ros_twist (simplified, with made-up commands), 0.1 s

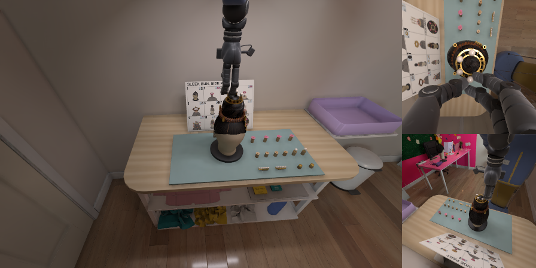R 747 32 363, -6 -1 -100, -96 -26 6, 0, tips 0 -12 176, 15 15 178, -15 2 175. Base. Camera 139 14 657, 73 15 -66, 20 -98 0

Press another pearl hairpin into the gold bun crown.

twist: {linear: {x: 0.000, y: 0.000, z: 0.000}, angular: {x: 0.00, y: 0.00, z: 0.00}}
gripper: {position: 0.000}
thumb: {thumb_x: 0.000, thumb_y: -0.031, thumb_z: 0.000}
index: {index_x: 0.000, index_y: 0.022, index_z: 0.001}
middle: {middle_x: 0.000, middle_y: 0.010, middle_z: 0.000}
cmd_vel: {linear: {x: 0.000, y: 0.000}, angular: {z: 0.00}}
